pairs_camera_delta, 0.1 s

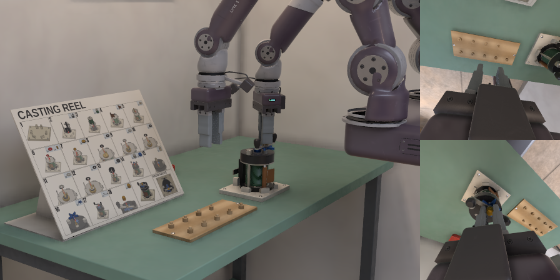R 145 -4 1692, -1 98 21, 20 20 -96, 16. L 2 0 1485, -1 98 20, 58 -16 80, 32. Base. Camera 1348, 1 -98 -21

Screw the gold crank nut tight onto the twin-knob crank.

R: position x=+0 y=+1 z=+0 rotation rx=+0.0 ry=+0.0 rz=-0.1 grip=+15 | L: position x=+0 y=+0 z=+0 | base forward=+0 left=+0 turn_left=+0.0
